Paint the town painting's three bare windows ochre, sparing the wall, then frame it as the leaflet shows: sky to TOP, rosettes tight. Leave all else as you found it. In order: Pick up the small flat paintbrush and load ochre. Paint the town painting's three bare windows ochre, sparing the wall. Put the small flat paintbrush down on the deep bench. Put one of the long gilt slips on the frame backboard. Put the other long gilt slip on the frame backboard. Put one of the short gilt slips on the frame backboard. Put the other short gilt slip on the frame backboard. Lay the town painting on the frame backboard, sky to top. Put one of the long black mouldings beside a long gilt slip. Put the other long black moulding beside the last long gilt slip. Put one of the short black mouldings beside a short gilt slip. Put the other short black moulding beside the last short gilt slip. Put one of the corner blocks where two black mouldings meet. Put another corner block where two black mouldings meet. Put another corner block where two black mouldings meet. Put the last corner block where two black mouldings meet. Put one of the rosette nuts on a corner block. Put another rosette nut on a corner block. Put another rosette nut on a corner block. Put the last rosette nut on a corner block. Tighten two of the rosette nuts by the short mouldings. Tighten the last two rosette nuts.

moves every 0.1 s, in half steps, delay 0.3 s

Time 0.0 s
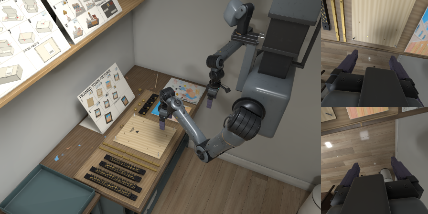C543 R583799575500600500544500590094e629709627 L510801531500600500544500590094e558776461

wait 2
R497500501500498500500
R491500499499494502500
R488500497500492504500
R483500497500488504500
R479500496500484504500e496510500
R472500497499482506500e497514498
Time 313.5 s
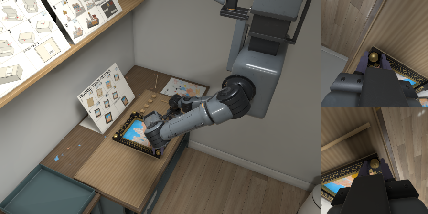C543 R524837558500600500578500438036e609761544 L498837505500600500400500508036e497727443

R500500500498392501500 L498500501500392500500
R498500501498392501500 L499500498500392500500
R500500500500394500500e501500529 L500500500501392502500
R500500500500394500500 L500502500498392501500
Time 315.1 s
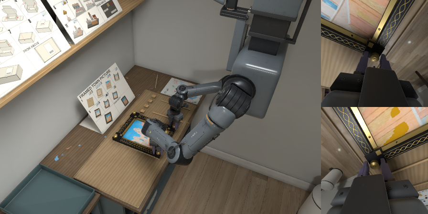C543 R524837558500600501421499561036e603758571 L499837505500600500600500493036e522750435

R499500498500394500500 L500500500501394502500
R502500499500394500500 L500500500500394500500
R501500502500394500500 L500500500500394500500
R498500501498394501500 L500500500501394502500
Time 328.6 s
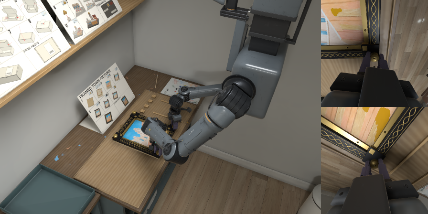C543 R525838559500600500479500598025e608760564 L499837505500600500572500431025e515745435

R496498499501608502500 L498500501500606500500
R496498499501608502500 L498500501500606500500
R496498499501608502500 L498500501500608500500
R496498499501608502500 L498500501500608500500
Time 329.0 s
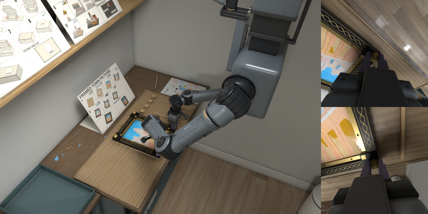C543 R525838558501600500558499582025e611762556 L499837505500600500497500400025e508739437

R498500499501608502500 L500498500500608500500
R498500499501608502500 L500498500500610500500
R497500497500608500500 L498498501500610500500
R497500497500584500500 L498500501500584500500
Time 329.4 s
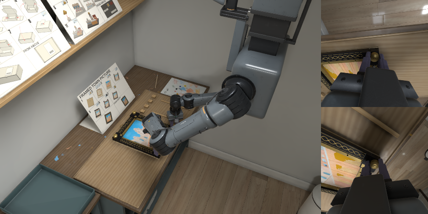C543 R525838559501600500599499512026e612762550 L499838505500600500425500434025e502733440

R498500499500540500500 L500498500502540499500
hold
hold
hold
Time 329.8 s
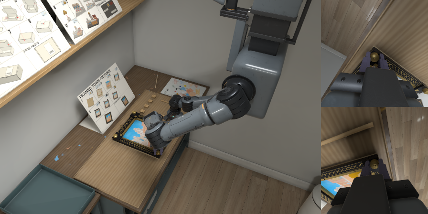C543 R525838558500600500581500441026e610762545 L499838505500600499400500503025e497727443

hold
hold
L501498502
hold
hold
R498500501501500502515 L501498502500500500516
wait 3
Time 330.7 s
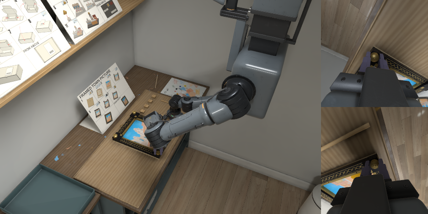C543 R525838558501600500578499438025e610761545 L499838505500600500400500508025e497727443

L498500499
hold
R502500499
hold
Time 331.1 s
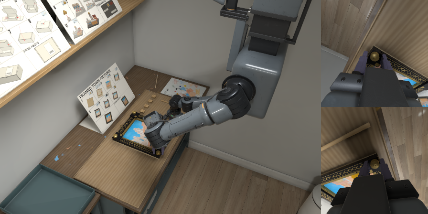C543 R524837558500600500578500438040e610761544 L499837505500600500400500508041e497727443

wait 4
R502500501
hold
L500502500
hold
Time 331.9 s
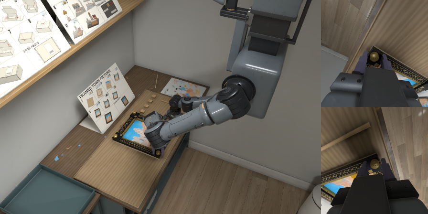C543 R525837558500600500578500438040e610762544 L499837505500600500400500508041e497727443

hold
R500480500 L500478500
R500458500 L499458498
R502450506500496500500 L494448493500496500500
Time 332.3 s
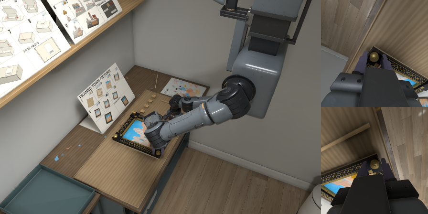C543 R525837558500600500578500438040e611762544 L499838505500600500400500508041e497727443

R508448514499490498500 L492448486500490500500
R515450527499480498500 L487450474500480500500
R520454538500472500500 L480454462498472501500
R522456544500470500500 L478454456498470501500
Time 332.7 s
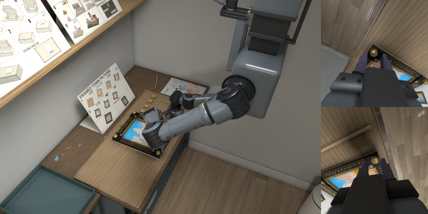C543 R525828559500600500580500440040e612762547 L498828504500600500400500505041e495724440

R520456544500468500500 L480456456499468498500
R522454546500468500500 L478456454499468498500
R524456543500470500500 L476456457500468500500
R520462538499472498500 L480460462500472500500
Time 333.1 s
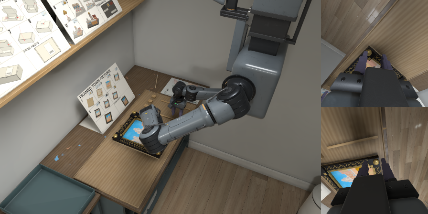C543 R529818568500600500591500458040e617762552 L494818496500600500401500484041e492719430

R514468531501476498500e503498497 L483468467500478500500
R507482519e501500496 L491482482500488500500
R503496505500496500500
hold
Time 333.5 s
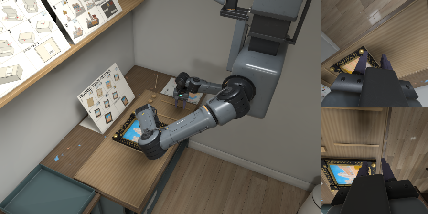C543 R534809577500600500598500480040e620762553 L490808486500600500407500462041e492714419

L500500500498500501500
R500500500
hold
hold
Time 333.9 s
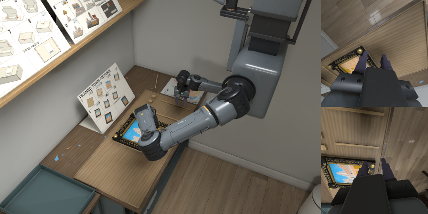C543 R535807579500600500599500483040e621762552 L489807485500600500409500459041e492712416

hold
hold
hold
hold
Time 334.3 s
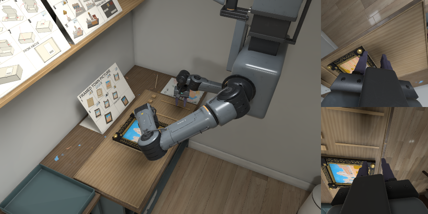C543 R535807579500600500599500483040e621762552 L489807485500600499409500459041e491712417

hold
hold
hold
hold
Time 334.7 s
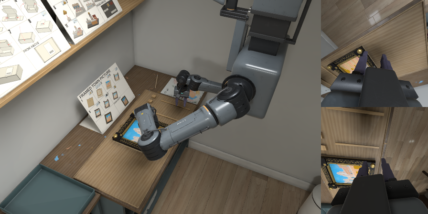C543 R535807579500600500599500483040e621762552 L489807485500600499409500459041e491712417

done
